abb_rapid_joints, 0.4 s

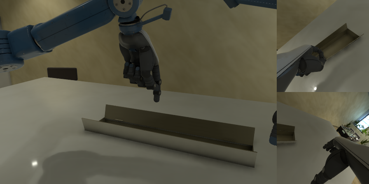R joints 100 17 -98 89 -117 74 -102, 829 64 247, 0 0 -100, 100 0 0, 136, tips 21 -15 175, 30 148 177, 6 149 178, -18 150 173, -40 147 146. L joints 52 62 -39 110 60 -107 77, 669 447 206, -22 -23 -95, -67 -67 32, 0, tips 47 -110 134, 41 -156 172, 7 -57 91, -14 -54 84, -31 -53 78. Torso joints 462. Camera 438 -154 407, 33 90 -28, 94 -35 -1
T_ROB_R: MoveAbsJ [99.6,16.7,-98.5,88.6,-117.0,74.1,-102.3], vmax, fine, tool0;
T_ROB_R: g_MoveTo 136.3;
T_ROB_R: Set_thumb [21.2,-15.5,175.3];
T_ROB_R: Set_index [29.9,148.4,177.0];
T_ROB_R: Set_middle [5.6,149.1,178.0];
T_ROB_R: Set_ring [-17.8,149.7,172.7];
T_ROB_R: Set_little [-39.9,147.0,145.9];
T_ROB_L: MoveAbsJ [52.4,62.1,-39.2,109.6,60.0,-106.9,77.0], vmax, fine, tool0;
T_ROB_L: g_MoveTo 0.0;
T_ROB_L: Set_thumb [46.6,-110.5,134.0];
T_ROB_L: Set_index [40.7,-155.9,172.2];
T_ROB_L: Set_middle [7.5,-57.0,91.2];
T_ROB_L: Set_ring [-13.9,-53.7,83.6];
T_ROB_L: Set_little [-31.2,-53.4,77.8];
Set_torso [462.1];

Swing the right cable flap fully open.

T_ROB_R: MoveAbsJ [99.7,16.8,-98.5,88.6,-117.0,74.2,-102.3], vmax, fine, tool0;
T_ROB_L: MoveAbsJ [53.6,62.5,-39.9,110.1,60.9,-107.3,77.6], vmax, fine, tool0;
T_ROB_L: Set_thumb [45.9,-110.9,134.3];
T_ROB_L: Set_index [40.6,-156.0,172.2];
T_ROB_L: Set_middle [7.5,-57.0,91.1];
T_ROB_L: Set_ring [-13.9,-53.8,83.5];
T_ROB_L: Set_little [-30.7,-52.8,78.4];
